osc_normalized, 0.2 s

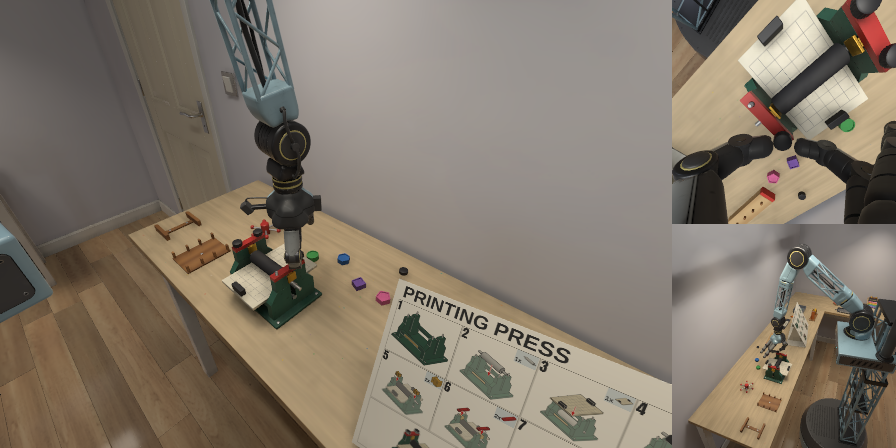R 575 -78 146, 0 0 -100, 78 62 0, 24, tips 0 -25 158, 30 125 157, 0 23 160, -30 124 157. Base. Camera 148 -519 640, 66 50 -56, 58 -81 -3

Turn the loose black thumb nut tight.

[-0.005, 0.004, -0.001, -0.001, -0.003, 0.686, 0.68, 0.000, 0.000, 0.000, 0.000, 0.000, 0.000, 0.000, 0.000, 0.000, 0.000, 0.000, 0.000, 0.000, 0.000, 0.000]
